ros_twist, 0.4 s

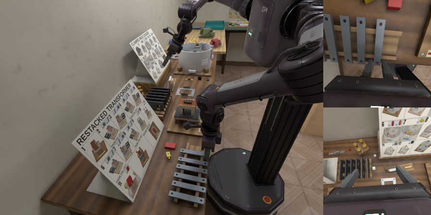R 500 -271 245, 48 -13 -87, -27 -96 0, 110. L 356 266 32, 0 0 -100, -28 -96 0, 27. Base. Camera 514 775 629, 3 -82 -57, -100 0 -6

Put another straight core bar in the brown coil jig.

right_twist: {linear: {x: 0.000, y: 0.000, z: 0.000}, angular: {x: 0.00, y: 0.00, z: 0.00}}
right_gripper: {position: 0.110}
left_twist: {linear: {x: -0.001, y: -0.010, z: 0.022}, angular: {x: 0.00, y: 0.00, z: 0.00}}
left_gripper: {position: 0.000}
cmd_vel: {linear: {x: 0.000, y: 0.000}, angular: {z: 0.000}}
